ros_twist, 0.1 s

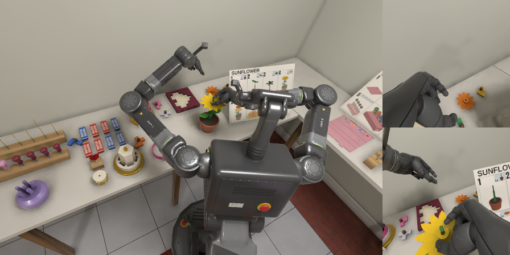R 455 101 210, 10 70 -71, 99 -16 -2, 21, tips 15 22 125, 15 72 126, 7 44 70, -10 42 62, -22 40 56. L 648 171 244, 15 -57 -81, -96 -27 1, 24, tips 15 -20 125, 15 -74 126, 7 -43 74, -10 -40 66, -21 -39 59. Base. Camera -300 252 886, 64 -5 -76, 3 -100 8

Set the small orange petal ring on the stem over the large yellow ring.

right_twist: {linear: {x: -0.005, y: -0.027, z: 0.030}, angular: {x: 0.00, y: 0.00, z: 0.00}}
right_gripper: {position: 0.023}
right_thumb: {thumb_x: 0.002, thumb_y: -0.020, thumb_z: 0.000}
right_index: {index_x: 0.000, index_y: 0.019, index_z: 0.000}
right_middle: {middle_x: 0.000, middle_y: 0.000, middle_z: 0.000}
right_ring: {ring_x: 0.000, ring_y: 0.000, ring_z: 0.011}
right_little: {little_x: -0.001, little_y: 0.000, little_z: 0.011}
left_twist: {linear: {x: 0.039, y: -0.021, z: -0.050}, angular: {x: 0.00, y: 0.00, z: 0.00}}
left_gripper: {position: 0.024}
left_thumb: {thumb_x: 0.000, thumb_y: 0.000, thumb_z: 0.000}
left_index: {index_x: 0.000, index_y: 0.000, index_z: 0.000}
left_middle: {middle_x: 0.000, middle_y: 0.000, middle_z: 0.000}
left_ring: {ring_x: 0.000, ring_y: 0.000, ring_z: 0.000}
left_little: {little_x: 0.000, little_y: 0.000, little_z: 0.000}
cmd_vel: {linear: {x: 0.000, y: 0.000}, angular: {z: 0.00}}
